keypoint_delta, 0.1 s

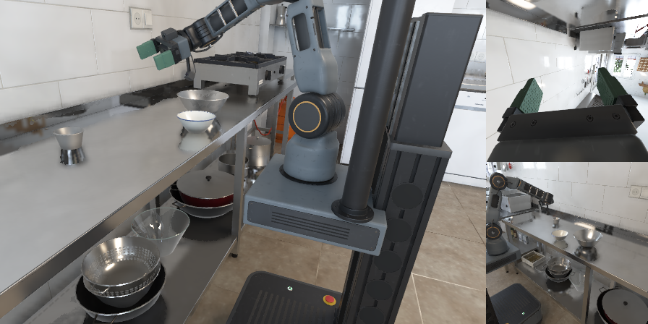R -257 88 944, -74 37 -57, 65 17 -74, 94. Camera 1031, 2 39 92, 100 -6 0

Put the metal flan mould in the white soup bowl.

R450509480503524526490516514
